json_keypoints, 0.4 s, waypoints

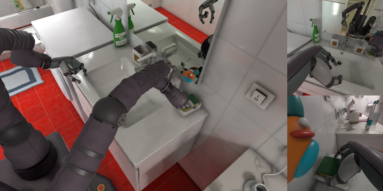R 782 -30 155, 64 -6 -77, -9 -100 0, 46, tips 15 -1 140, 15 84 141, 7 35 80, -9 32 70, -22 32 62. L 387 316 272, 35 -61 -71, -86 -50 0, 19, tips 15 -17 139, 15 -66 141, 7 -35 79, -9 -32 70, -23 -32 63. Camera 242 -373 919, 38 51 -77, 81 -59 1
{"right": {"points": [705.5, -23.1, 246.6, 785.3, 2.5, 154.6, 779.3, -62.9, 154.7], "thumb": [15.1, -0.7, 139.9], "index": [15.3, 84.4, 140.6], "middle": [6.9, 35.5, 79.6], "ring": [-9.0, 32.2, 70.1], "little": [-22.1, 32.0, 62.0]}, "left": {"points": [344.8, 388.9, 357.2, 370.2, 305.8, 272.2, 403.7, 325.3, 272.0], "thumb": [14.8, -17.2, 139.4], "index": [15.3, -66.5, 140.6], "middle": [6.9, -35.4, 79.4], "ring": [-8.7, -32.2, 69.6], "little": [-22.6, -31.7, 62.7]}}

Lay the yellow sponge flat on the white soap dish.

{"right": {"points": [702.8, -23.5, 254.7, 782.6, 2.0, 162.7, 776.7, -63.3, 162.8], "thumb": [15.2, -0.3, 139.9], "middle": [6.9, 35.5, 79.7], "ring": [-8.9, 32.2, 70.2], "little": [-22.1, 32.0, 62.1]}, "left": {"points": [344.8, 388.6, 357.3, 370.3, 305.7, 272.2, 403.6, 325.0, 272.1], "thumb": [14.3, -17.0, 139.4], "middle": [7.0, -35.4, 79.5], "ring": [-8.7, -32.3, 69.1], "little": [-22.5, -31.8, 62.3]}}
